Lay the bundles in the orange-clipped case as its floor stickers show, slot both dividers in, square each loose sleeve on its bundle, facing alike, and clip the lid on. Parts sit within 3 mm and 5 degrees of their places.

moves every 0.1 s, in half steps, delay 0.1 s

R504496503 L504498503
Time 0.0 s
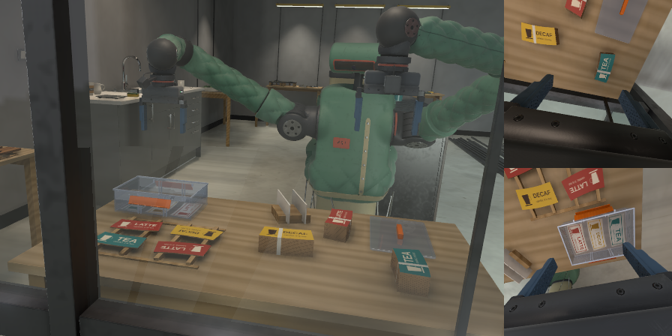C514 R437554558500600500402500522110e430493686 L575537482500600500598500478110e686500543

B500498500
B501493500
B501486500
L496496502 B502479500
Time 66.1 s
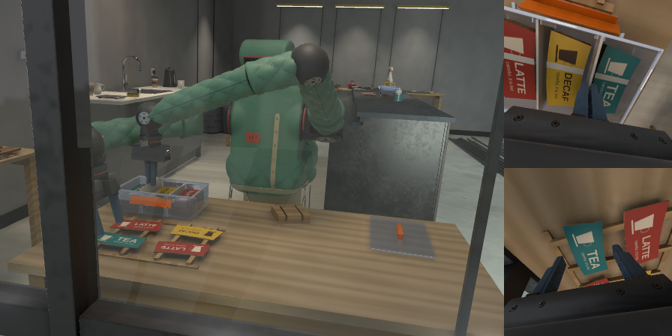C514 R414608502525597494525500597079e353573621 L424601574500600500402500522003e542501559

L503514501
L503506501
L503500501500500500512
hold
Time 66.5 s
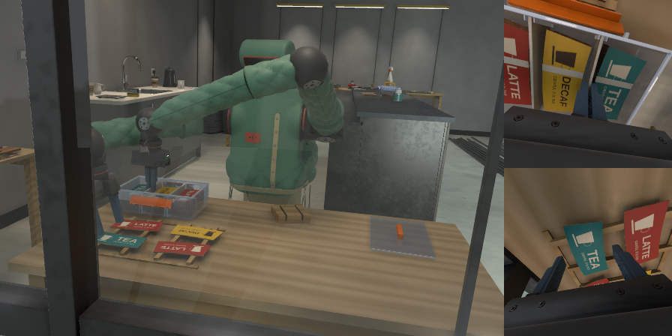C514 R415608502525597494525500597079e353573621 L424604574500600500402500522003e541503558

hold
hold
L502494503
L502476503
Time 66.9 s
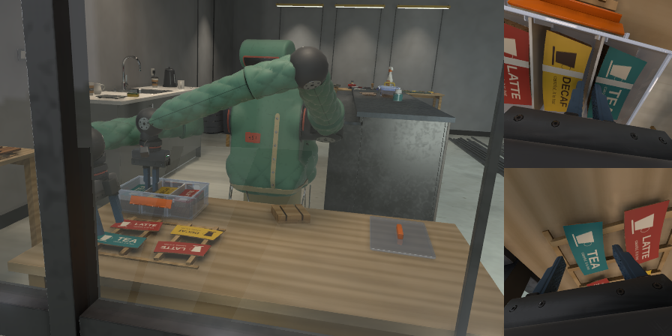C514 R415608502525597494525500597079e353573621 L424605574500600500402500522015e541503558

L504452500500502500500
L517430481498512501500
L535422460497526502540
L557442434493546504540
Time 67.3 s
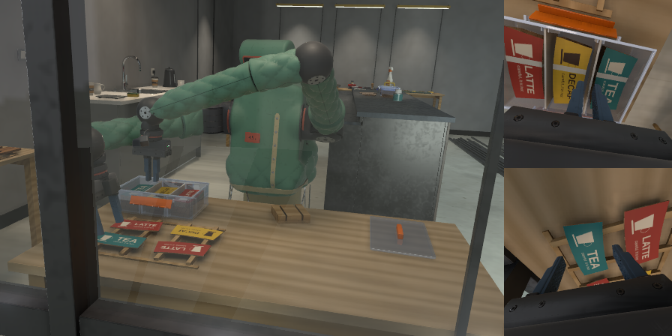C514 R414608502525597494525500597079e353572621 L426594572499600499404500528015e545499559

L574468411491564505540
L579494403490570506540
L577506404490570508528e594550464
L577514407490572508500
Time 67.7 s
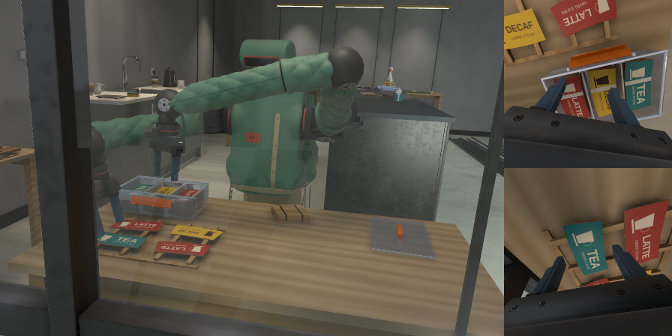C514 R415608502525597494525500597079e353573621 L441589553494600494426499567078e565502553

L575520408491574509500
L574530411494572510500
L574536411497572511500
L571542417497572511500e578590480
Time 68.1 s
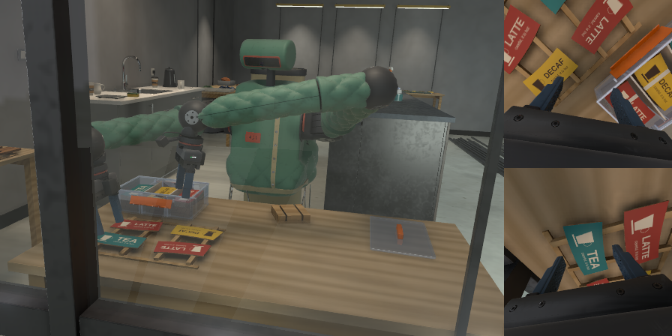C514 R415608502525597494525500597079e353572621 L456595534484599496470499595079e587514547

L565546423497570511500e566592484
L554544440499558510500e548582487
L541538454500544509500e529566491
L527526474500530504500e512546493
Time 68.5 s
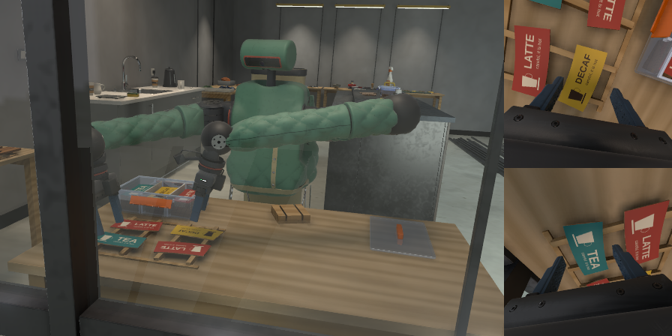C514 R415608502525597494525500597079e353573621 L469604519476597504516500599079e603531545

L514514488499516503500
L507504496
L504498500500502500500
L503496501
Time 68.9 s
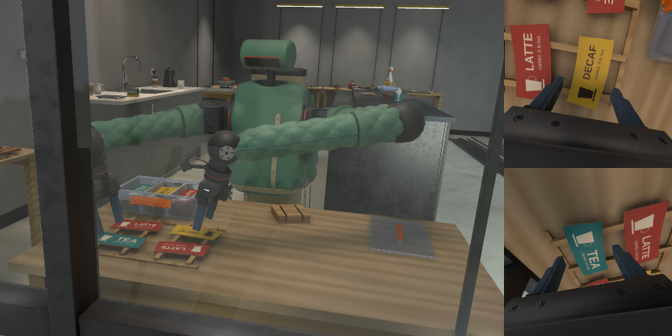C514 R414608502525597494525500597079e353573621 L472608516475597507526500596079e607536544

hold
L501500502
L502508503
L504516503
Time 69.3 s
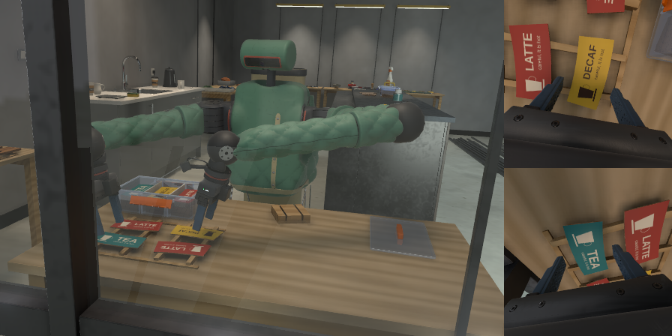C514 R415608502525597494525500597079e353573621 L471608516475597507527500596079e607536544

L504522503
L504524503
L504522503
L503516501
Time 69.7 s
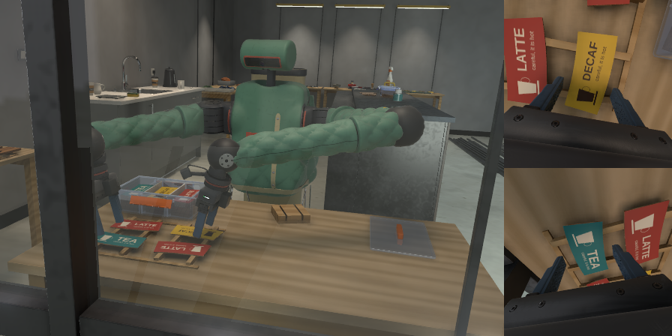C514 R415608502525597494525500597079e353573621 L472613516475597507527500596079e607539544

L501508502
L501504502
hold
L503498501500500500482
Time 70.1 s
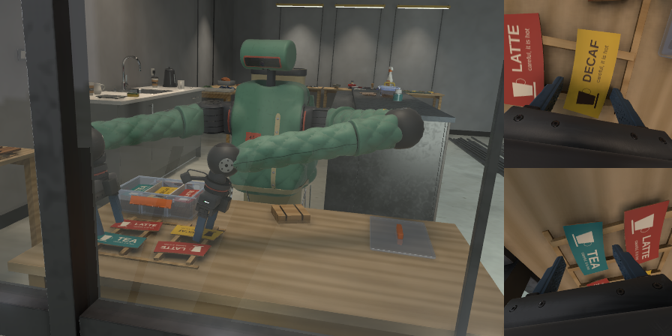C514 R415608502525597494525500597079e353573621 L472616516475597507527500596079e607540544

hold
hold
hold
hold
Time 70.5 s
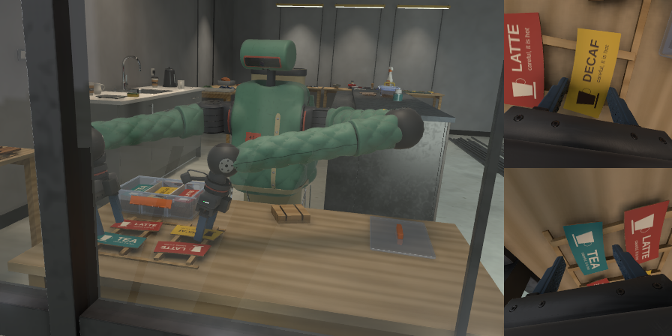C514 R415608502525597494525500597079e353573621 L472616516475597507527500596065e607540544

hold
L502492503
L500474504500504500500
L499450507500510500500
L489424522498530497500
L477408540497550495500e452470497
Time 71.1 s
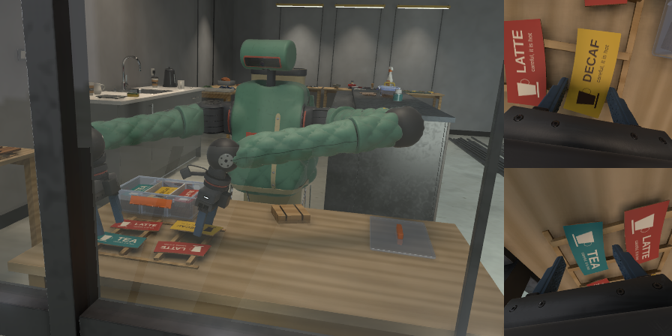C514 R415608502525597494525500597079e353573621 L471611516476597508530500595065e607539544

L458416565496564493500e434468496
L444434581493570492500
L435456593493574492500
L433474594494572494500
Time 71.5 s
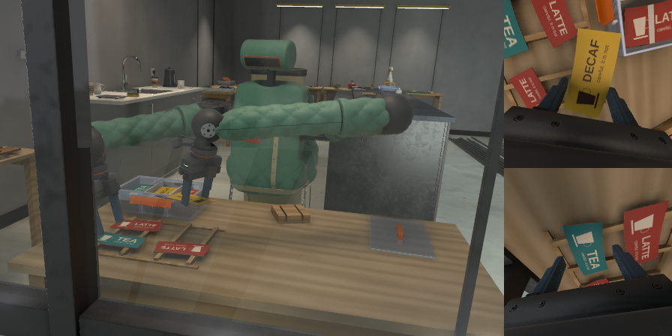C514 R414608502525597494525500597079e353573621 L463595529485598513567500574065e596530544

L431488598493574495500e400500496
L431496598491572496500e397500500
L429500599490572499500e396506503
L432504595491570500500e400512505
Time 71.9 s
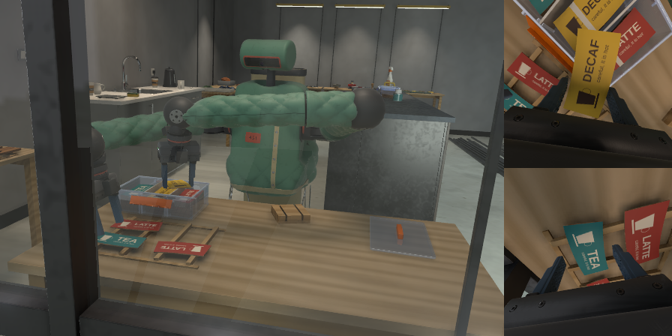C514 R415608502525597494525500597079e353572621 L448591548497599512596500529065e576528543

L444504577494558501500
L458502560496544500500
L474500540497528502500
L486498524497516502500
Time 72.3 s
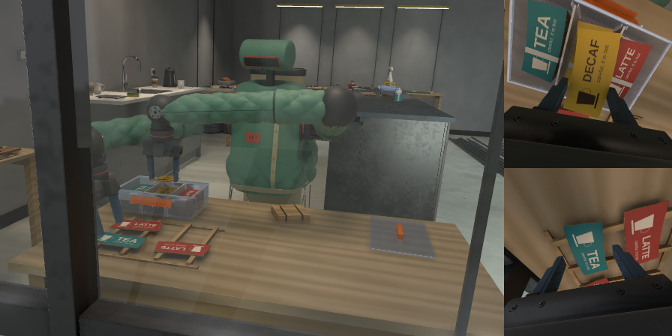C514 R414608502525597494525500597079e353572621 L436593564501600508599500489065e560528545

L496496509498508501500
L500496504
hold
hold
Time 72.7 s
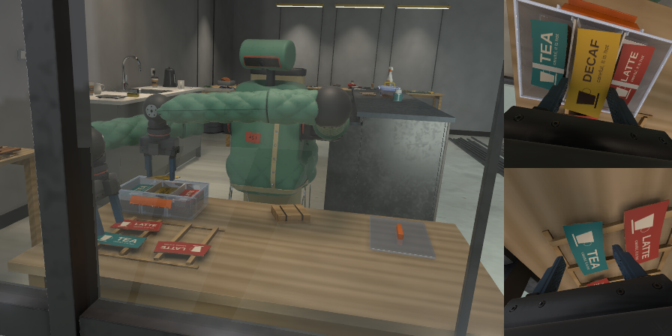C514 R415608502525597494525500597079e353572621 L433593568501600506598500478065e557528545

R504506503 L503508501
R504516503 L502520499
R504524503 L500526500
R502524503 L500526500498500501500
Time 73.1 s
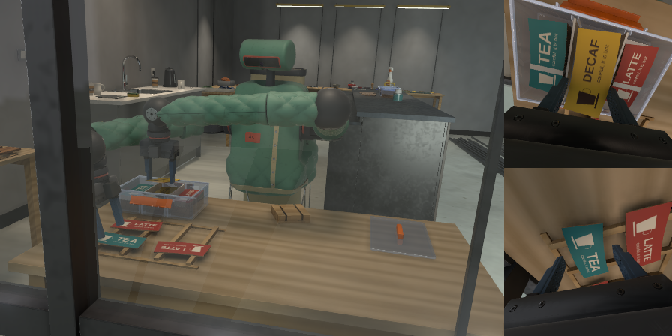C514 R415610502525597494525500597079e353573621 L433596568501600506598500478065e557529545

R502520503 L501522502
R503512501 L504516503
R503508501 L504510503
R504504503 L503504501500500500509
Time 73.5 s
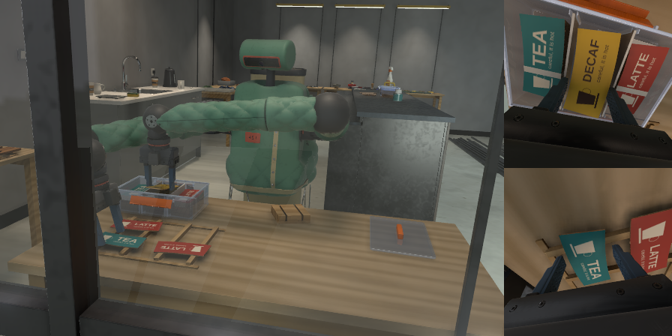C514 R415615502525597494525500597079e353576622 L433601568501600505598500478065e556532544

hold
R501496502500500500482 L501498502500500500510
R501496502 L501498502500500500505
R503496501
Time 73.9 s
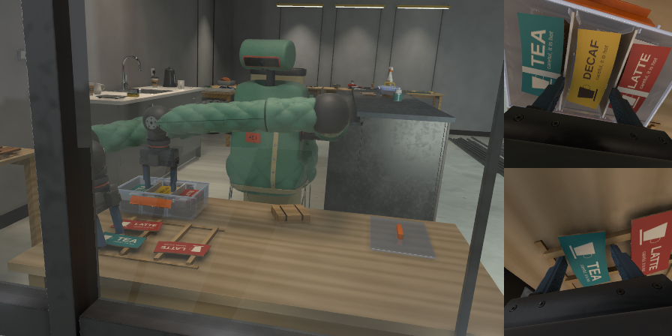C514 R415615502525597494525500597065e353576622 L433602568501600506598500478075e556533544

hold
L504496503
hold
L503492501
L502476499
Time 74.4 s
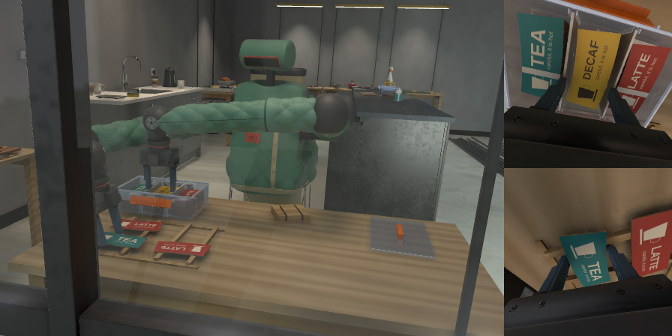C514 R415615502525597494525500597065e353576622 L433602568501600506598500478070e556533544

L507458492500494500509
L522454461503476501500e522486499
L537464427504458500500e543492495
L548484400507442501500e554508490
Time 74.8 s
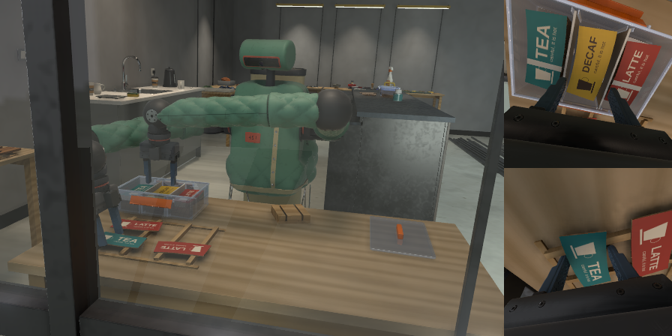C514 R415615502525597494525500597065e353576622 L434595564501600506599500485074e559529545

L549502395510434501500
L549514390508430502500
R501494502 L546520394508430502500
R500478509501496502500 L547524391506428503500
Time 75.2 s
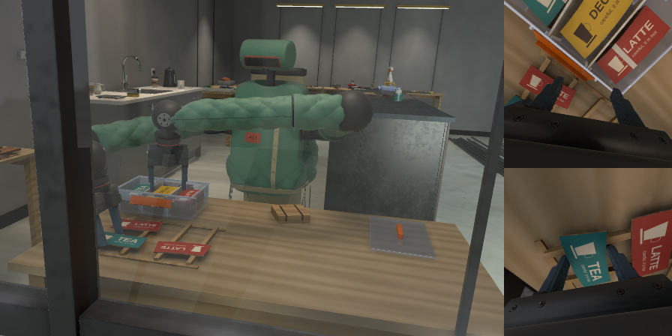C514 R415616502525597494525500597065e353576622 L444595542496599512595500531079e573531543

R502458515499492503500 L547524391506428506500e544528494
R502446529500480504500 L547524391506428506500e541526496
R502446545501470506500 L546524394504430507500e537530496
R501450555501464506500 L546526394504430507500e532532496
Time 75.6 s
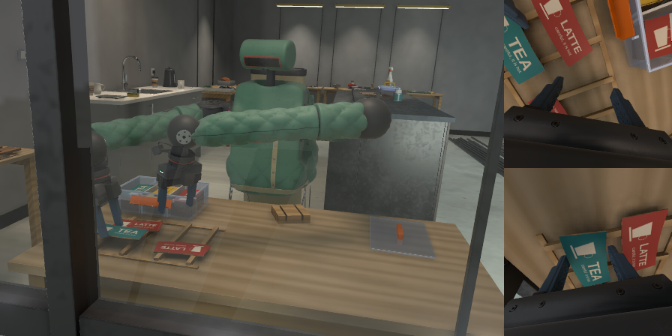C514 R415609505524597496518500598065e352573623 L454601519486598513566500575079e585535542

R499456560501460506500 L544524398502434508500e526526497
R498460563500458509500 L536518416501446506500
R499462564500458509500e488480516 L529512436500460504500
R500468566499458507500 L519506460500474504500
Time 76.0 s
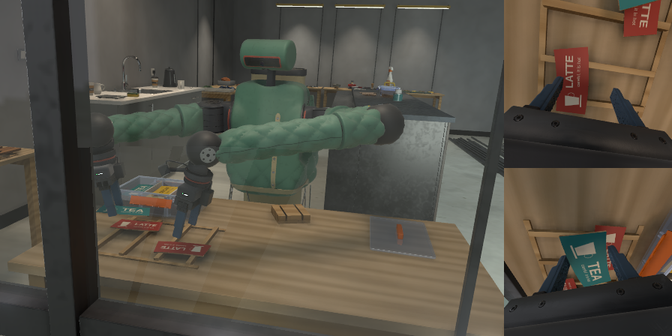C514 R414600517519598502489500599065e348569628 L463606497477597506524499597079e593538542

R500468566499458507500 L512500477499484503500
R498472567498458508500 L506498490
R500474566498458508500
R500476566497458506500
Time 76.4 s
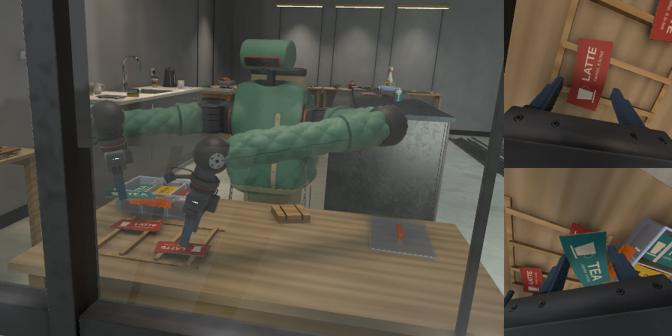C514 R414594531511599505458500591065e344565635 L465608491474597503511500599079e595539542

R501478568497456506500 L503496501
R500480571495456507500
R502484570495458507500e482490537
R500486571494458506500e480494543
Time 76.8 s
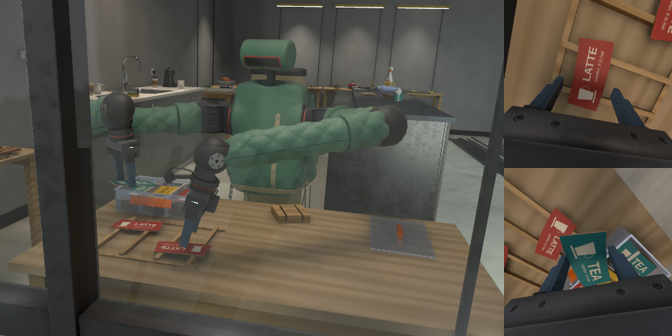C514 R413590545505600504432500573065e339564643 L465608491474597503511500599079e595539542

R499488569496458505500e482500542
R499494569496456505500e483506544
R501494568493458504500e483500548
R502504565493462504500
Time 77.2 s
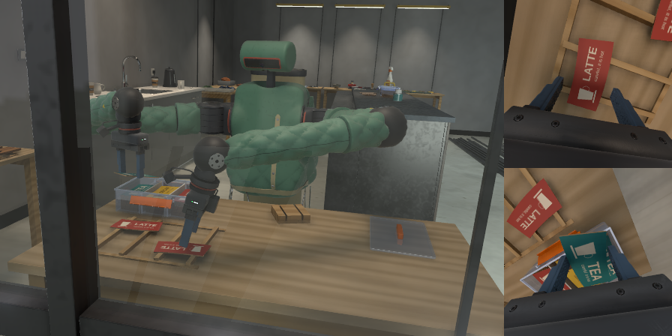C514 R413588560500600500412500548065e335562654 L465607491474597503511500599079e595539542

R503506555495466503500
R504506539497474502500
R502504524497484499500 L503498501
hold
